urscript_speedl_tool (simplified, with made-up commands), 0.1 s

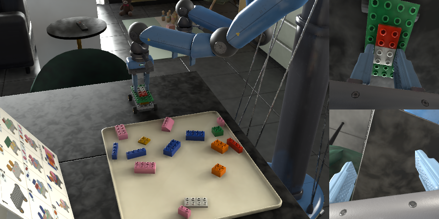R 76 702 1529, -1 100 0, 70 1 -71, 94. L -98 716 1298, -1 100 0, -97 0 -26, 33. Base. Camera 1542, -1 53 85, 100 1 0

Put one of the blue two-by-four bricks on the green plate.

right: speedl(in_tool([0.000, 0.000, 0.000, 0.00, 0.00, 0.00]), a=5)
right: rq_move(0)
left: speedl(in_tool([0.019, -0.011, -0.040, 0.00, 0.00, 0.00]), a=5)
left: rq_move(165)
set_base([0.000, 0.000, 0.00])
